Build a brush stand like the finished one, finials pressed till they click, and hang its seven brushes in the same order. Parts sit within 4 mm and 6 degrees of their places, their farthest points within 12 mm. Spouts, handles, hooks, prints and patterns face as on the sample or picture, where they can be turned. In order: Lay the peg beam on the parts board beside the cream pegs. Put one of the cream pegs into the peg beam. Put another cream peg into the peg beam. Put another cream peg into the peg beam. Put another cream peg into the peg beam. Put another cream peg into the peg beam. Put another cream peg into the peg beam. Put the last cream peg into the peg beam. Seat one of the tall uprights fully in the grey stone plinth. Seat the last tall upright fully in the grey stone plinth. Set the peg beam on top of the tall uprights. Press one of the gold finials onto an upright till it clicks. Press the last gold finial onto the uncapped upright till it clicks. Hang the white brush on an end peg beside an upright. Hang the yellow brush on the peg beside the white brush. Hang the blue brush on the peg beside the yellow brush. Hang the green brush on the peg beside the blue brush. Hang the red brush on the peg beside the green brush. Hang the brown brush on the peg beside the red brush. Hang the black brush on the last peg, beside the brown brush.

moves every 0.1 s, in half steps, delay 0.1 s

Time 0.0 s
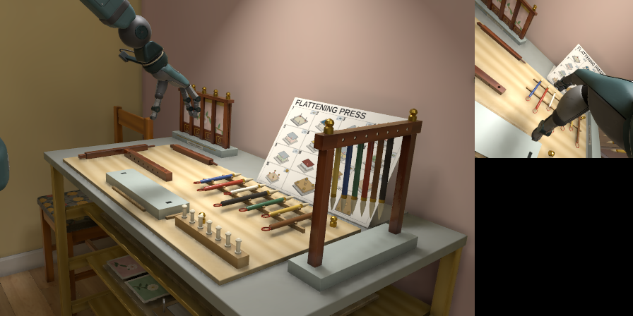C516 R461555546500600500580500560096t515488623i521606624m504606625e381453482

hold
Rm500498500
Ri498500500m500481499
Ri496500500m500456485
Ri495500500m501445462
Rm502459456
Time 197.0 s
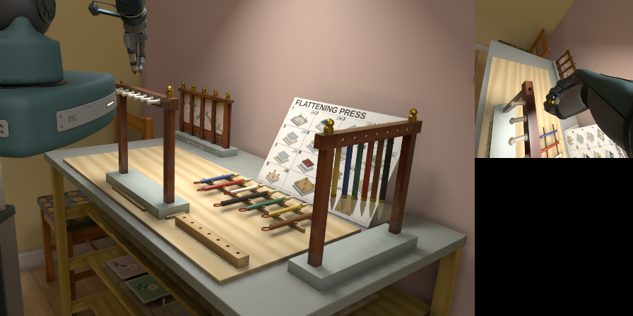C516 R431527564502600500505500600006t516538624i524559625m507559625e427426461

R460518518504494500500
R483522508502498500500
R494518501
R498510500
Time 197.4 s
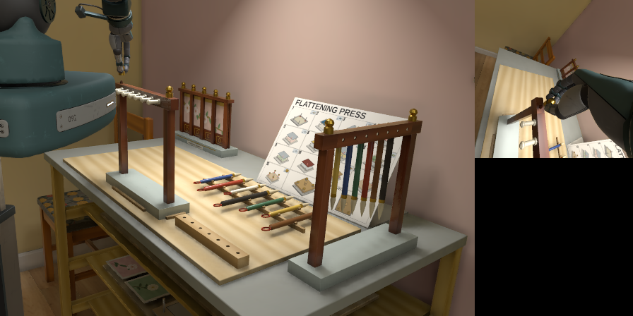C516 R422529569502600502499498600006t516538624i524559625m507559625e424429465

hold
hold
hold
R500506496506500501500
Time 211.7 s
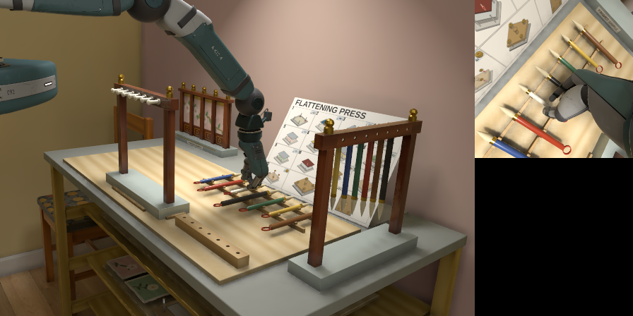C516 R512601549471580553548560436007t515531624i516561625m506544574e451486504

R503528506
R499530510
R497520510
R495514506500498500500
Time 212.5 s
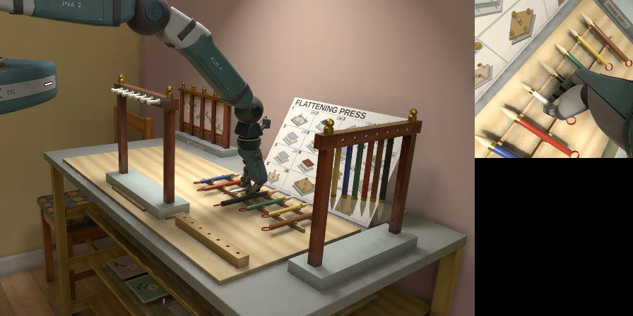C516 R512607552471580552549560436001t515534625i516558626m506543573e451493505

Rt500504499i501496499
Rt501508497i501492497m500501498
Rt501512495i502488495m500500497
Rt501511496i502489496m500500497
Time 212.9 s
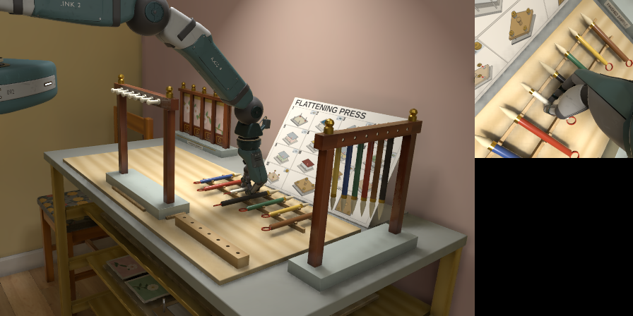C516 R512607552471580552549560436000t515535624i516556626m506543572e451493505

Rt501513496i502489496m500500497
R500498500m500500497
R500484500i501489496m500500497
R500466500500498498500
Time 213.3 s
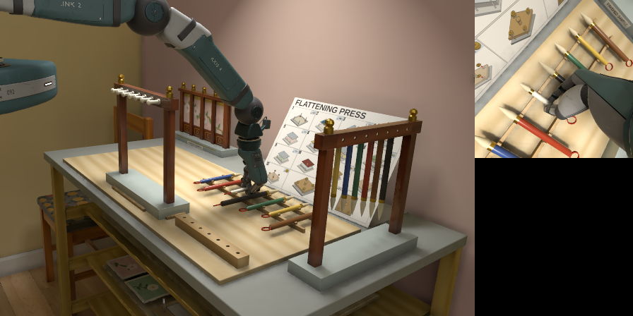C516 R512607552471580552549560436000t516536624i517556625m506543568e451493505

R504438498502488496500t501512496m500500497
R508420497503476492500
R512422497503460486500
R512438497502448482500m500501498
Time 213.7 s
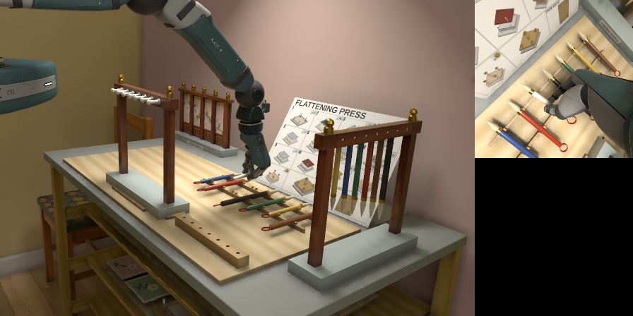C516 R513594551468581550558558443000t515536624i516556625m506543565e451482504

R510456497500448482500
R506468499500454484500
R502478500499466486500t502512496m500501498
R500484500499476490500
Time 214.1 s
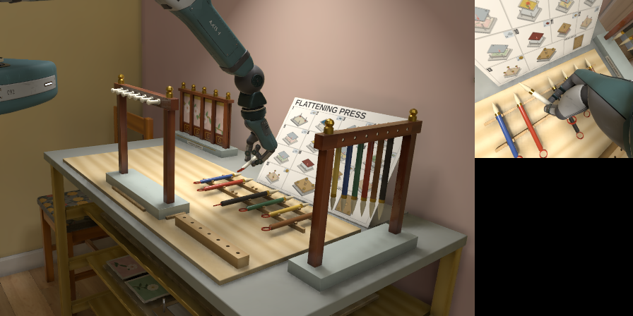C516 R515585550463585538581549468000t515536624i516556625m506544564e450473502

R500492500501486494500
R498496500500492496500
R498498502500496498500
hold
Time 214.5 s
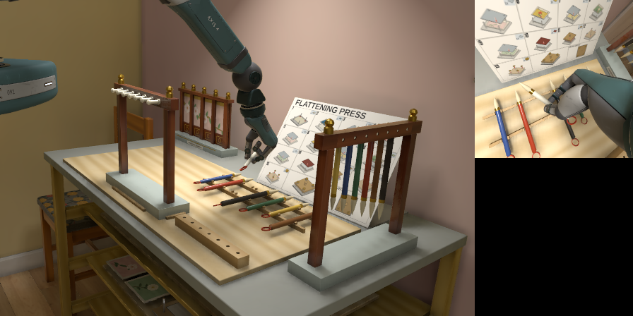C516 R515584550464587534586546476000t515536624i516556625m506545562e449470502

hold
hold
B498500498
B490500490
B479500477
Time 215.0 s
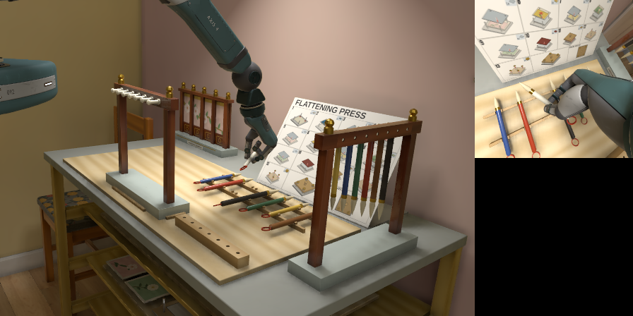C516 R514584550463587534586546476000t515536624i516556625m506545562e449470502

R498498498 B467501464
R498496496 B457502453
B448503445
B441503438
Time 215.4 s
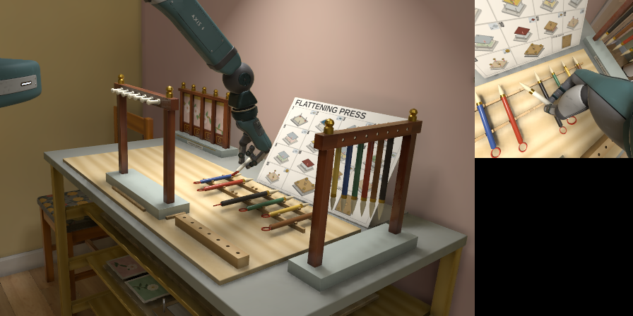C516 R509584534467587538583546467000t515536624i516556625m506545562e440470495

R498498500 B436504433
B432504428
R500500498 B430505426
B430505427
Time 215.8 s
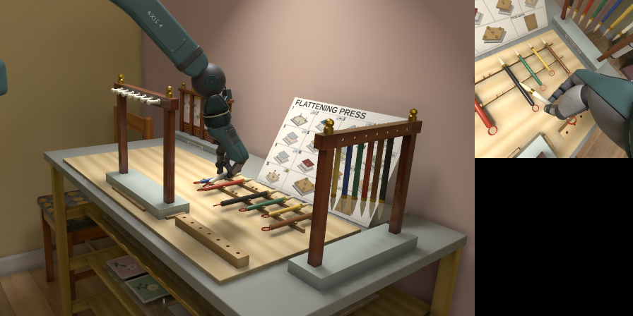C516 R494584509476587544574546451000t515536624i516556625m506545562e419470484

B433505429
B437504435
B443503441
B450503448
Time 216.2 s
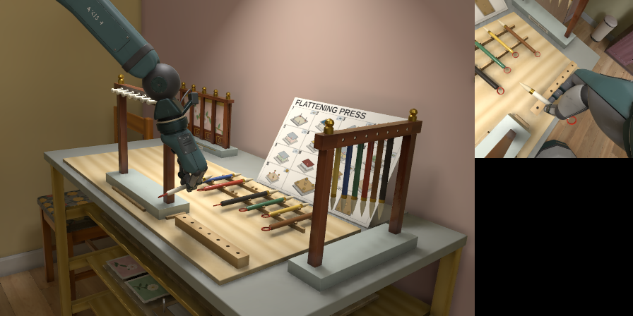C516 R474584487485587548563545437000t515536624i516556625m506545562e395470478

R500500500 B459502456
B469502468
R502502502 B481501481
hold
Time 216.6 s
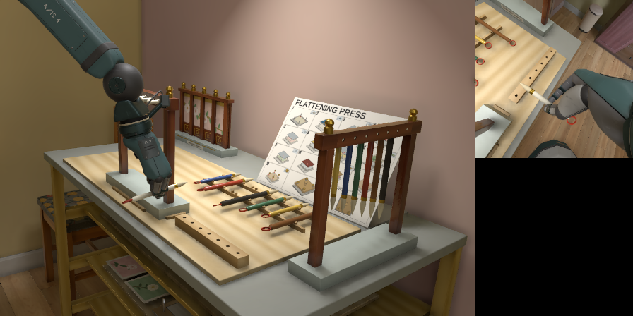C516 R460584476491587549555545430000t515536624i516556625m506545562e379470476

R502502502
hold
hold
hold
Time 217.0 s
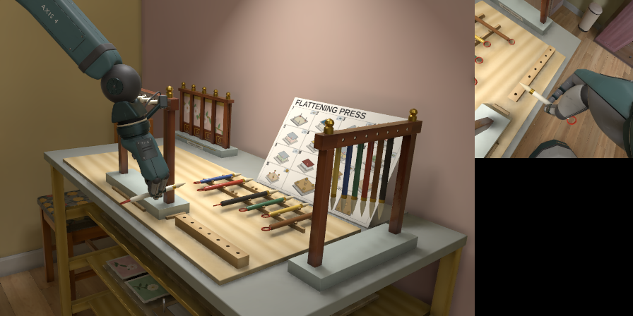C516 R460584477491587549555546430000t515536624i516556625m506545562e378470477

hold
hold
hold
hold
R498496504498492496500
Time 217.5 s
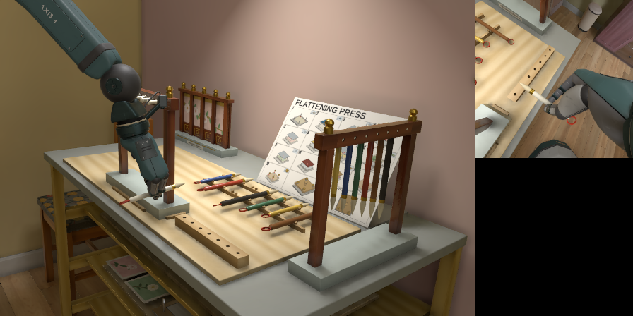C516 R459584476491587549555546430000t515536624i516556625m506545562e378470477

R495494508495482491500
R490488515489470487500
R488482521486458480500
R485478527480450476500
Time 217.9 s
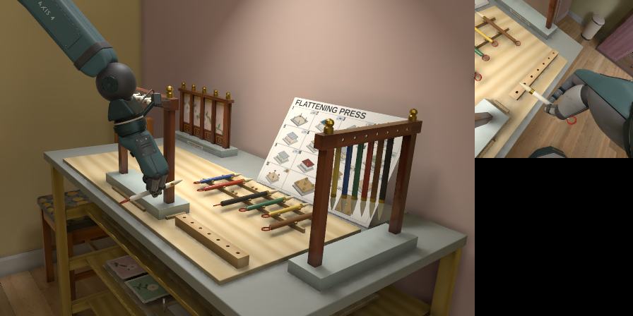C516 R458583478490589545565540435000t515536624i516556625m506545562e377466477

R483478528476446475500
R481478530474446475500
R481478532472446475500
R481478532469448473500
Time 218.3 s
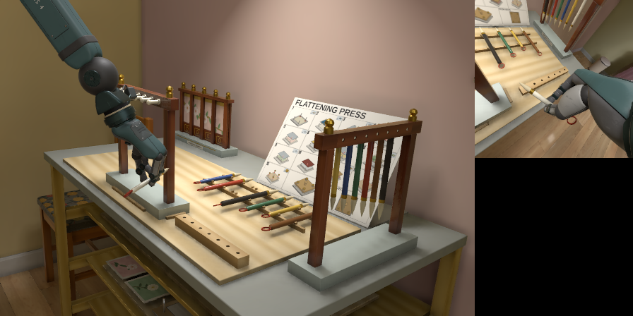C516 R455578482493596526590517460000t515536624i516556625m506545562e373457481

R481480530467448472500
R481480532464450474500
R481480532464452474500
R479480532463454472500
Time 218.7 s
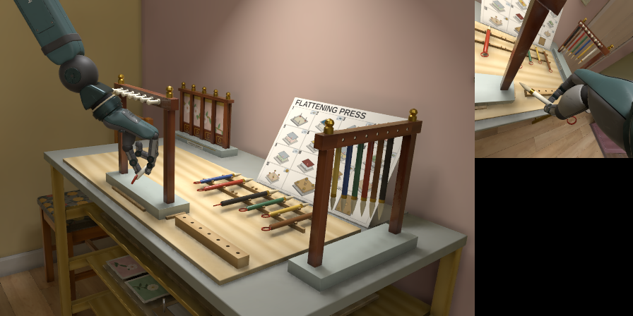C516 R452574487507600502600493495000t515536624i516556625m506545562e370451485

R479482530461456472500
R479484530459458472500
R479484530457458471500
R477484530457460469500
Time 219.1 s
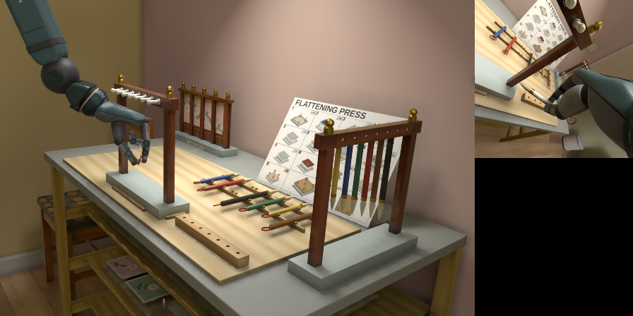C516 R448570493530593480592477531000t515536624i516556625m506545562e368448489

R477484530455464469500
R477484528455466467500
R479484530453468465500
R481486528451470465500
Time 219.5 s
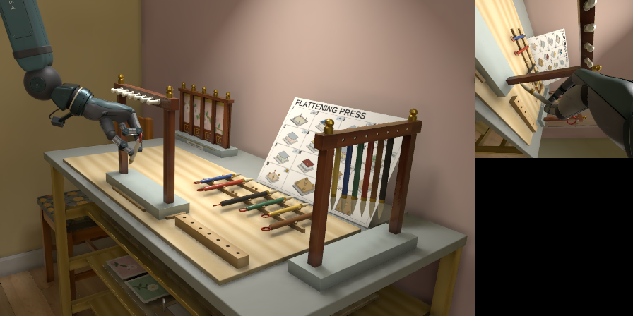C516 R445566498557574465574474562000t515536624i516556625m506545562e368448493

R481488528449472465500
R483488528450476463500
R487488531452478463500
R493490531455482465500
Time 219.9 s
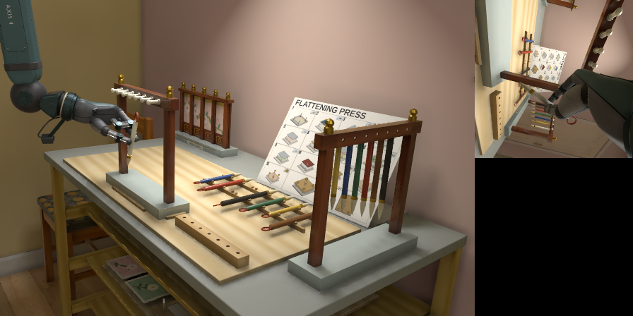C516 R442562504580542457553483583000t515536624i516556625m506545562e370453498

R501490532461486470500
R513492531474490477500
R521496528485494486500
R520500520493496493500
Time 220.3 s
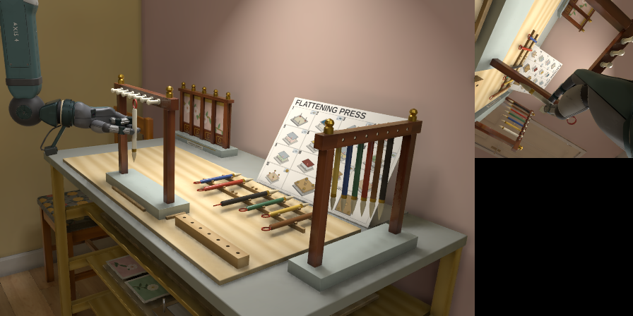C516 R442558510590512459542497591000t515536624i516556625m506545562e373461503

R513500513
R507498507
hold
hold
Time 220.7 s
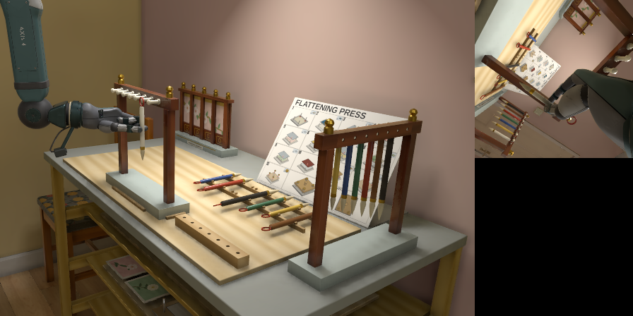C516 R445558513591508460540499592000t515536624i516556625m506545562e373462504

hold
R503502506
R509502511502498500500
R513502513
R513502511
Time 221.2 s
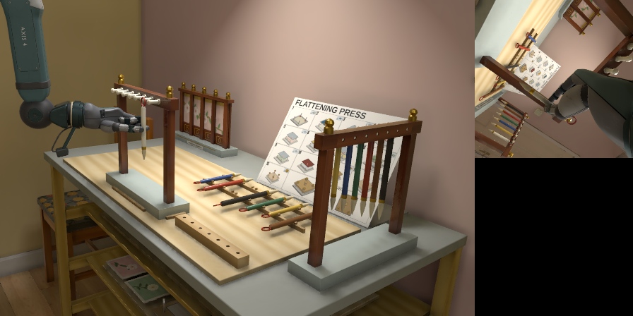C516 R446558515592509461539498592000t515536624i516556625m506545562e373463505

R511500509500498500500
R511500509
R513502511t503512497
R515506512
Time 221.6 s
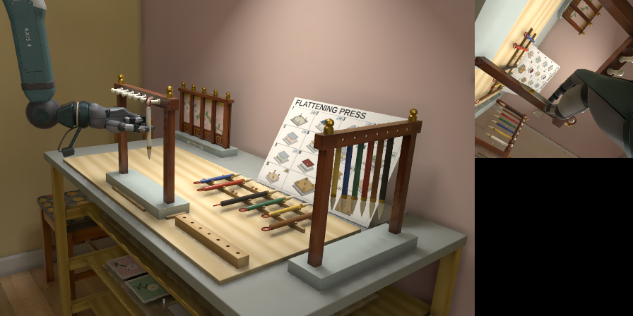C516 R449558517592509462539498592000t515536624i516556625m506545562e373463506

R511504507
R504500504500500500500
R500500502
hold
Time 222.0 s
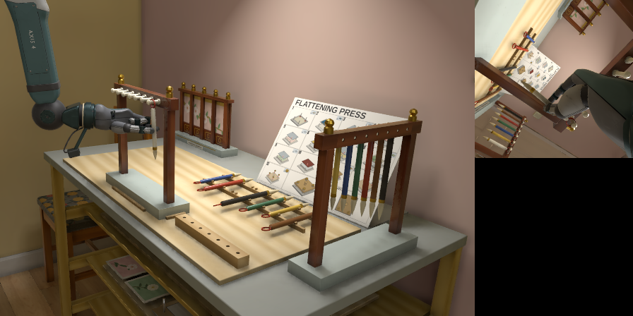C516 R451559518592509462538498592000t517536625i516556625m506545562e374465506

hold
hold
R500500504
R501500508500498500500t500509497i501491497
R501502506t500503499i500497499
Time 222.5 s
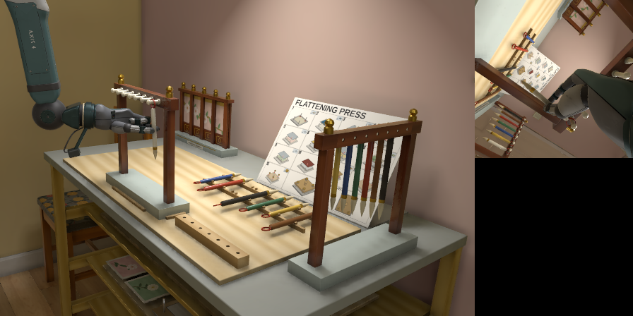C516 R451559519592509463538498593000t517536625i516556625m506545562e374465506

Rt500499500i500501500
Rt501497500i500503500
Rt501495500i500505500
Rt499495500i499506500m500499505
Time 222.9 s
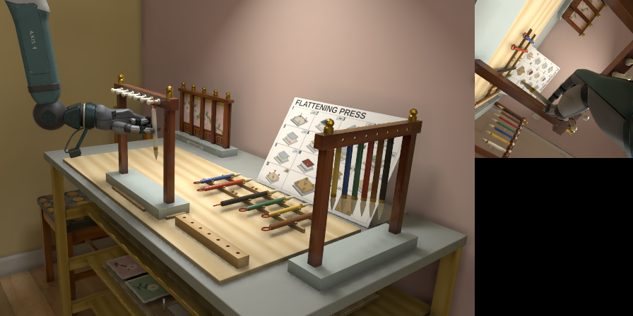C516 R451560520592509463537498593003t517533625i516558626m506545562e374465507

Rt499498500i499504500m500499504
Rm500499508
Rt499501500m500500505
Rm500500503
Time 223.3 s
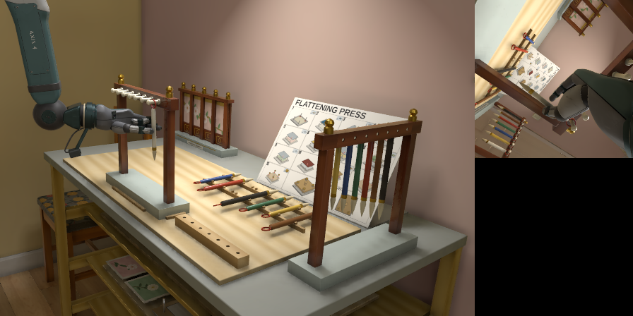C516 R451560520592509463537498593008t516530625i515563626m506544569e374465507

R492500503m500500502
R477500508500498500500m500500502
R461502506506498505500m500500502
R448504493518502516500m500500502
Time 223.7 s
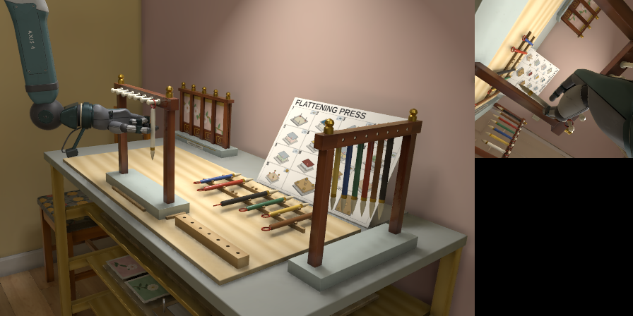C516 R448560521593509464536498593008t515531625i515563626m506544572e373465507

R452508473532508525500m500500502
R471510451541516532500m500500502
R490512437545522535500
R503512430547528535500
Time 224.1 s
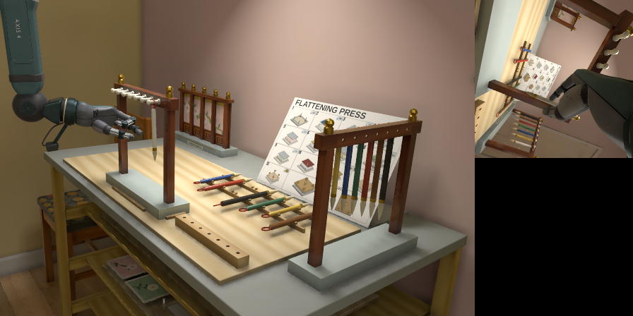C516 R440563514586535463545484588007t515531625i515563626m506543574e371459505

R507512428547530533500
R510512427547534533500
R511514427545534531500
R513514427546536527500
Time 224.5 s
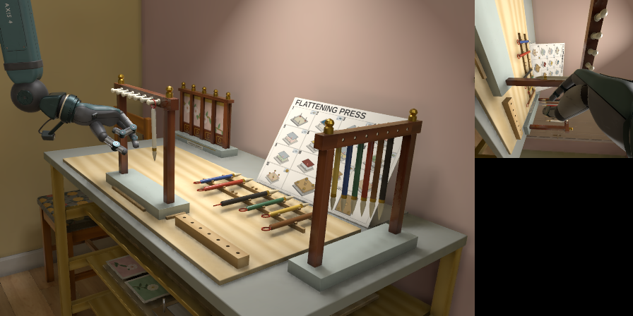C516 R441567500565566463568471568007t515531625i515563626m506543574e370452496

R514514425546538525500
R514514425544540525500
R514514425544542525500
R513514427544544523500
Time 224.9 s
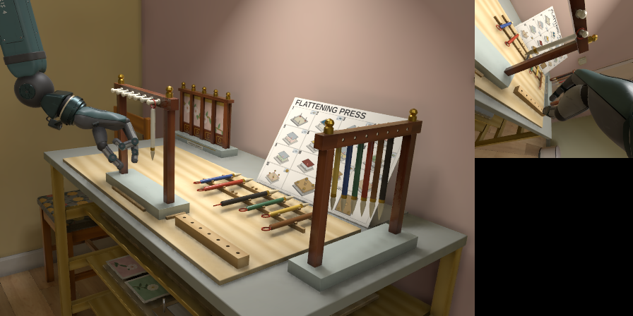C516 R443571485542587473588468536007t515531625i515563626m506543574e369449487

R511514427542544520500
R512516425540546518500
R512516425541546516500
R512518425539548516500
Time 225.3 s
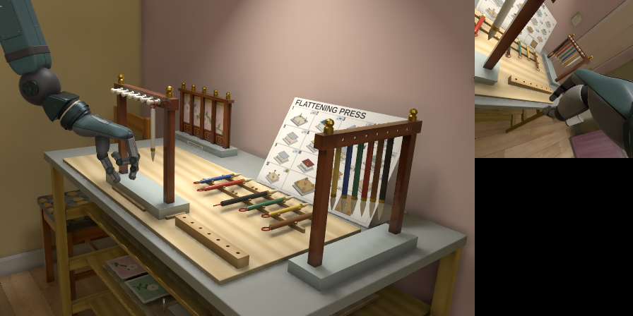C516 R445575471523597491597477496007t515531625i515563626m506543574e369449478

R510518425539548516500
R510518425537550514500
R510518425537552514500
R510518425535552514500
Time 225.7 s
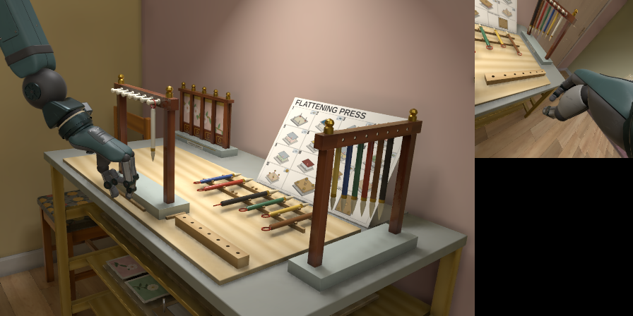C516 R447578457512598513591494458007t515531625i515563626m506543574e369453470

R507518428533550513500
R505516436527546511500
R503514446521538508500
R502512460516528506500
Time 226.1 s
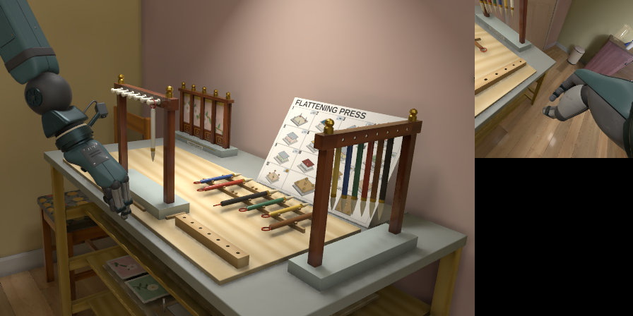C516 R449582444511594531571514431007t515531625i515563626m506543574e370458463

R501508472510520503500
R502504482506512503500
R501502490504506502500
R499500494
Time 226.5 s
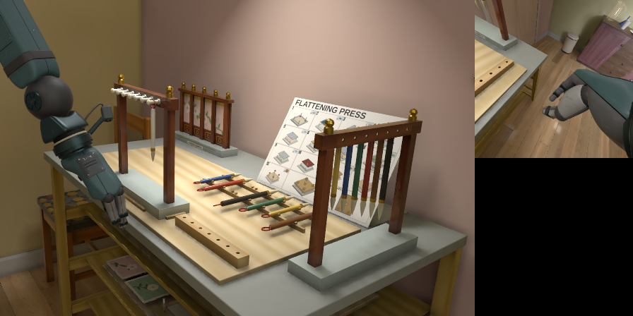C516 R449583440513592536561521424007t515531625i515563626m506543574e370461459

hold
hold
R500500500
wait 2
B502500502
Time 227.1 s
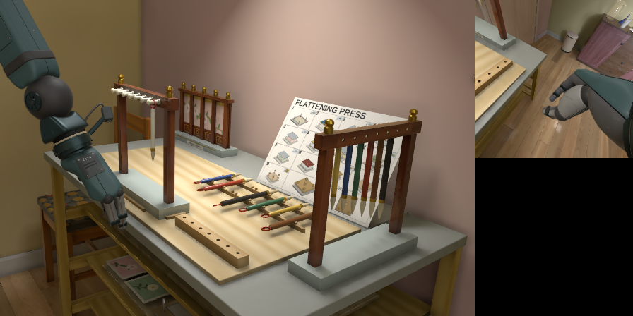C516 R449584439513592536560522423007t515531625i515563626m506543574e370461459

B508500510
B517500522
R504502500 B527501532
B536501539
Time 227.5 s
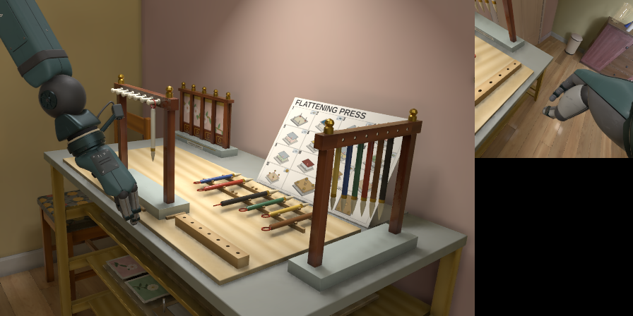C516 R456583446511592537565522427007t515531625i515563626m506543574e374461461

R502502500 B544501548
B550502558
B555502567
R500500502 B558503573
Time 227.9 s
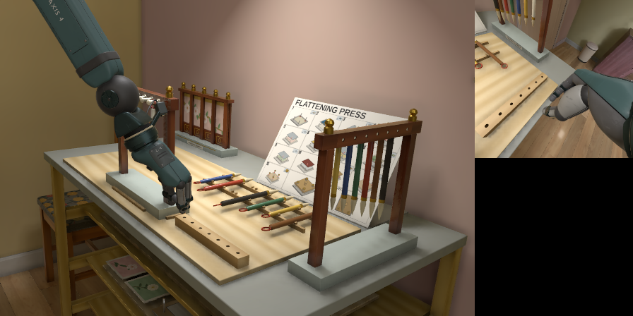C516 R477584463505592539576522438007t515531625i515563626m506543574e392461464

R500500502 B560503577
B561504579
B560504578
B557503575
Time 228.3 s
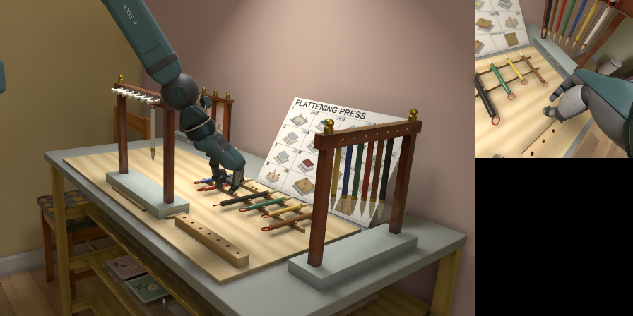C516 R500583493496592539588522457007t515531625i515563626m506543574e417461474

B552503568
B547502562
B539502552
R500498498 B531501541
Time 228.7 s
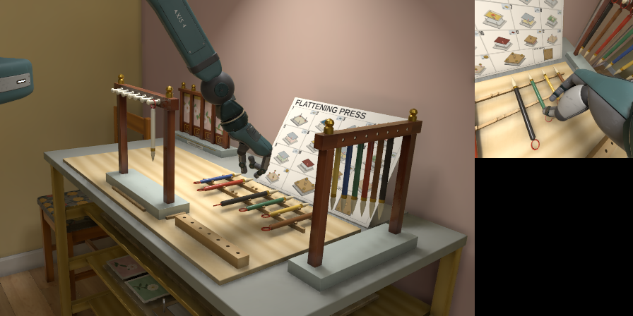C516 R514584521488592537594522475007t515531625i515563626m506543574e437461488

B522501529
R498498498 B512500516
R498498498
R498498498
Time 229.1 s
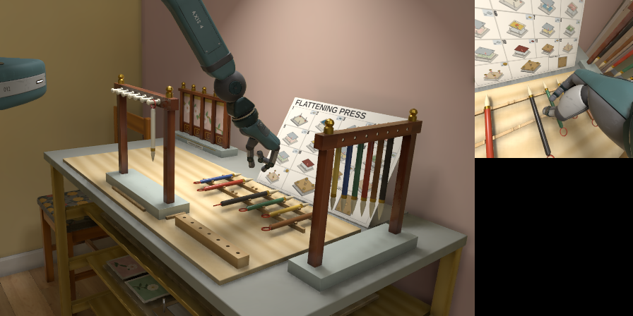C516 R518584532486592536596522481007t515531625i515563626m506543574e445461495

hold
hold
hold
hold
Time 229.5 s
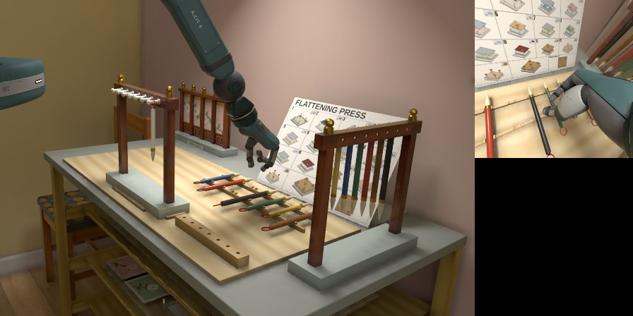C516 R518584532486592536596522481007t515531625i515563626m506543574e445461495

hold
hold
hold
R507504495502506502500
R513508487503514506500
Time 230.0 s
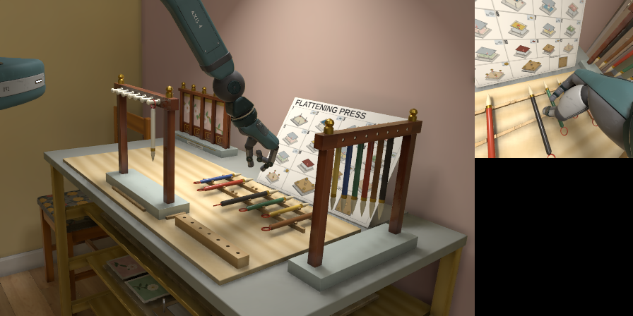C516 R518583532486592536596522482007t515531625i515563626m506543574e445461496

R525516476507524513500
R535522467508534517500
R544528458510544521500
R549530453510550523500
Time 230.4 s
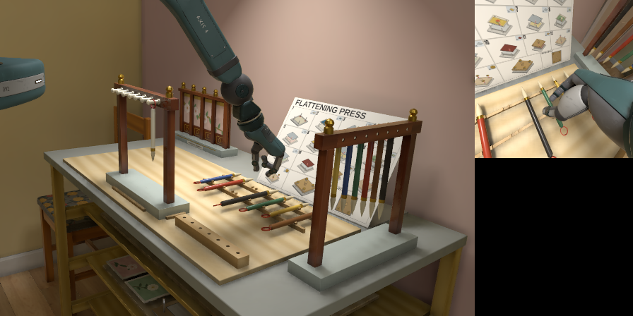C516 R522586528485589542590530468007t515531625i515563626m506543574e447466494

R551532451510550523500
R547532453508548521500
R543530456508544519500
R536528465507536515500
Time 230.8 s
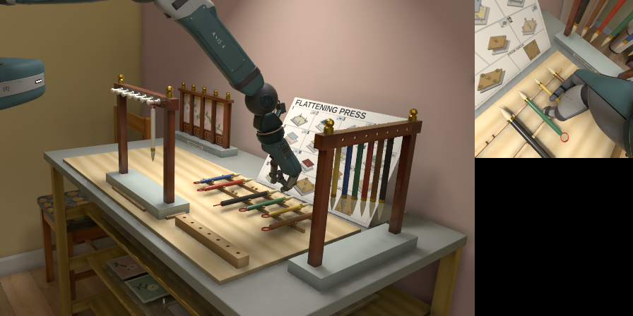C516 R532593520487584553567547442007t515531625i515563626m506543574e452478489

R523530476503524508500
R511530487502514504500
R505522494
R502514498
